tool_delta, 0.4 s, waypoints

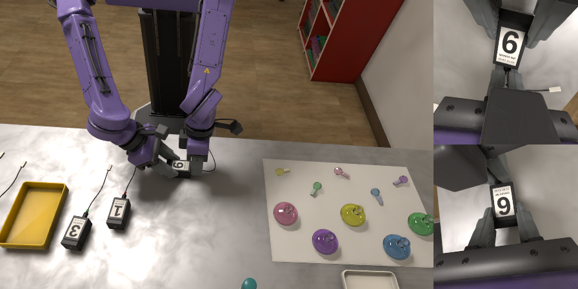R -62 653 419, 61 79 -2, -3 0 -100, 35. L 2 657 417, -1 98 -18, 4 19 98, 9. Camera 682, 6 80 60, 100 -8 0

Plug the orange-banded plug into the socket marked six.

R500500500500500500490 L500500499500500500521
